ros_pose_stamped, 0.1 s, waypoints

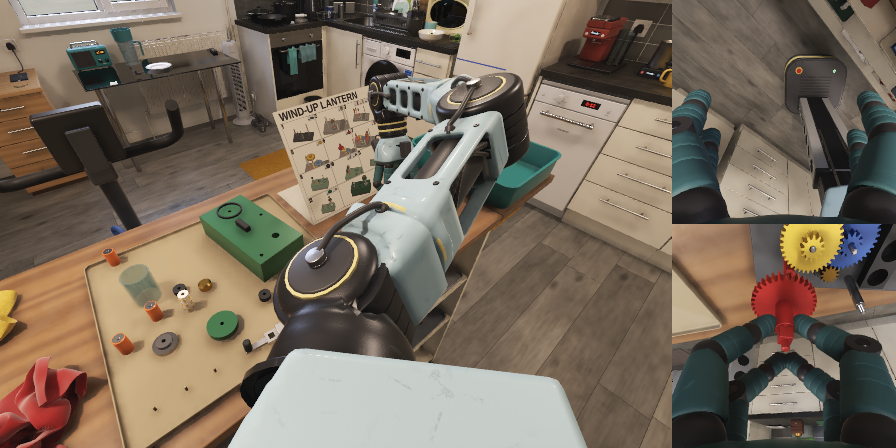R -10 -673 143, -19 34 -92, -86 -51 -1, 10, tips 19 -12 131, 19 14 131, -19 7 131, -19 -4 131. L 328 226 282, 0 0 -100, 0 -100 0, 112, tips 19 66 131, 19 -66 131, -19 -66 131, -19 66 131. Base. Head -83 41. Camera 61 -86 564, 9 -75 -66, -99 -12 0
right_pose: {position: {x: -0.0096, y: -0.6727, z: 0.1430}, orientation: {x: -0.852, y: 0.484, z: 0.171, w: 0.101}}
right_gripper: {position: 0.0097}
right_thumb: {thumb_x: 0.0189, thumb_y: -0.0122, thumb_z: 0.1305}
right_index: {index_x: 0.0186, index_y: 0.0137, index_z: 0.1311}
right_middle: {middle_x: -0.0186, middle_y: 0.0070, middle_z: 0.1307}
right_ring: {ring_x: -0.0186, ring_y: -0.0038, ring_z: 0.1306}
left_pose: {position: {x: 0.3279, y: 0.2261, z: 0.2819}, orientation: {x: -1.000, y: 0.000, z: 0.000, w: 0.000}}
left_gripper: {position: 0.1117}
left_thumb: {thumb_x: 0.0186, thumb_y: 0.0661, thumb_z: 0.1310}
left_index: {index_x: 0.0186, index_y: -0.0661, index_z: 0.1310}
left_middle: {middle_x: -0.0186, middle_y: -0.0661, middle_z: 0.1310}
left_ring: {ring_x: -0.0186, ring_y: 0.0661, ring_z: 0.1310}
base: {forward: 0.0000, left: 0.0000, turn_left: 0.000}
head: {pan: -1.449, tilt: 0.718}

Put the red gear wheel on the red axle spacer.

right_pose: {position: {x: -0.0139, y: -0.6753, z: 0.1410}, orientation: {x: -0.854, y: 0.482, z: 0.172, w: 0.096}}
right_gripper: {position: 0.0000}
right_thumb: {thumb_x: 0.0188, thumb_y: -0.0023, thumb_z: 0.1266}
right_index: {index_x: 0.0186, index_y: -0.0042, index_z: 0.1231}
right_middle: {middle_x: -0.0186, middle_y: -0.0074, middle_z: 0.1234}
right_ring: {ring_x: -0.0186, ring_y: 0.0108, ring_z: 0.1225}
left_pose: {position: {x: 0.3281, y: 0.2266, z: 0.2816}, orientation: {x: -1.000, y: 0.000, z: 0.000, w: 0.000}}
base: {forward: 0.0004, left: 0.0003, turn_left: 0.001}
head: {pan: -1.446, tilt: 0.720}
